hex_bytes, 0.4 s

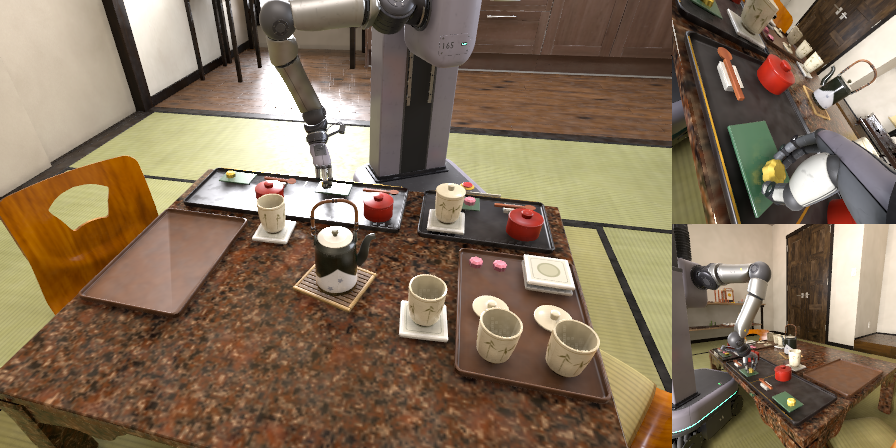R -47 638 1106, 0 100 0, 17 0 -99, 25, tips 12 21 104, 20 58 105, 5 59 105, -8 36 50. Base. Camera 996, -2 58 81, 100 3 0

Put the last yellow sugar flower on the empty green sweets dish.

7FF801811800800800A397FE7A580C80B83F800801846810800800800800800800
